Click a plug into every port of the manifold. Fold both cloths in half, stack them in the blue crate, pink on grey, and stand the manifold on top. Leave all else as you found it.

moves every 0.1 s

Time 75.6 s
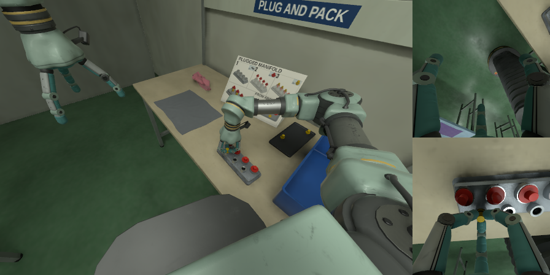C548 R523636353500600501501501400009t500486645i511506644m490506644e590564334 L420555333500600500594500534142t500582647i571459647m429459647e388511273 E480548

R500520502
R500518502
R501512501
R501505500
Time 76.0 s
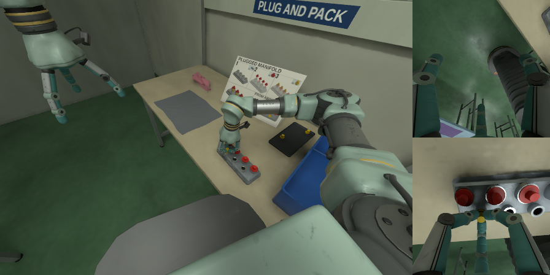C548 R523637353500600500501500400009t500487644i511506643m491507643e589564334 L419555334500600500594500534142t500582647i571459647m429459647e388511273 E480548

R501499499500499500500
R501494499
R500493498
hold
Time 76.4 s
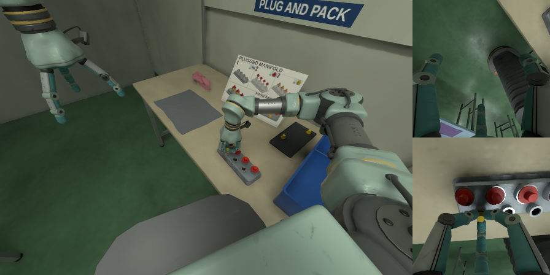C548 R524636351500600500502500400009t500486645i511506645m490506645e590563332 L420555333500600500594500534142t500582647i571459647m429459647e388511271 E480548

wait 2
Rm513493492
hold
R500496499t500506497i492496495m508496495
R500498499t500501499i499499499m501499499
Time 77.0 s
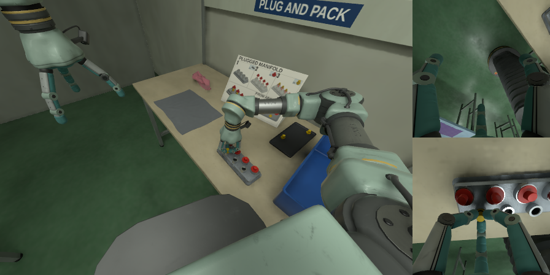C548 R523636351500600500502500400010t500486645i511506645m490506645e590563332 L420555333500600500594500534142t500582647i571459647m429459647e388511271 E480548

Rt500499500i501501500m499500500
Rt500498500i502501500m498501500
R500494499t500497500i503502500m497502500
R502483499t500493500i506504500m494504500
